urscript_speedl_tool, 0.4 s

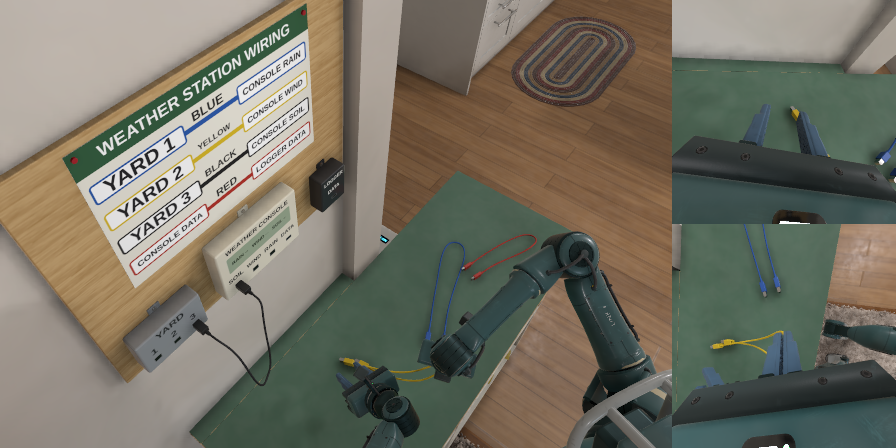R 227 1123 503, 12 92 36, 95 0 -32, 2. L 22 1197 508, -46 57 68, 83 1 56, 38. Base. Camera 1304, -1 79 62, 100 1 0

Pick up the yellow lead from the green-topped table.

speedl(in_tool([-0.109, 0.113, 0.166, 0.06, -0.16, -0.17]), a=5) # right
rq_move(255) # right
speedl(in_tool([0.000, 0.000, 0.000, 0.00, 0.00, 0.00]), a=5) # left
rq_move(168) # left
set_base([0.000, 0.000, 0.000])
